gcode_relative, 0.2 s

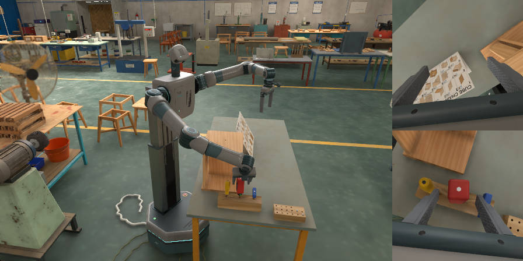R 691 -133 207, -31 40 -86, 78 62 0, 80. L 554 424 488, 0 0 -100, 0 -100 0, 128. Base. Camera 1337 -1352 1220, -57 70 -44, 78 63 -1

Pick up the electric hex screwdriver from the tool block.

T1 G91 G1 X-7.4 Y9.8 Z-20.0 A-0.4 B0.3 C2.0 S80.0
T2 G91 G1 X0.2 Y0.4 Z-0.2
